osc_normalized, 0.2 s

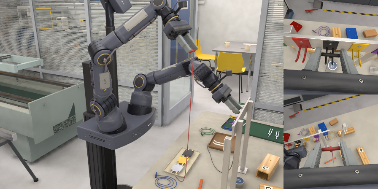R 535 -214 1453, 69 -14 -71, -20 -98 0, 39. L 691 -32 1166, 75 3 -67, 3 -100 0, 39. Base. Camera 923 -1186 1634, -51 80 -34, 85 53 -2

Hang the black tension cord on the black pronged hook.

[0.000, 0.000, 0.000, 0.000, 0.000, 0.000, 1.00, 0.005, 0.009, 0.000, 0.000, 0.000, 0.000, 0.47, 0.000, 0.000, 0.000]
